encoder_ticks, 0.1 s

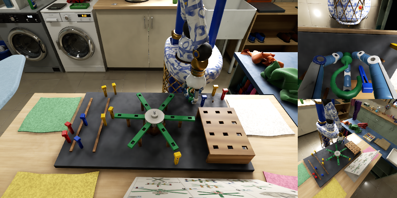R joints 47 26 48 141 -44 28 -24, 349 -18 38, 0 1 -100, 48 88 0, 28, tips 0 -22 147, 18 10 147, -20 11 147. Torso joints 532. Base. Camera 965 -214 614, -73 -2 -69, -2 100 -1
2586,2349,2591,3648,1553,2367,1773,28,0,-22,147,18,10,147,-20,11,147,532,0,0,2048

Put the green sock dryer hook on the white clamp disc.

2586,2349,2592,3648,1553,2366,1773,11,0,-22,147,13,7,146,-19,10,147,532,0,0,2048
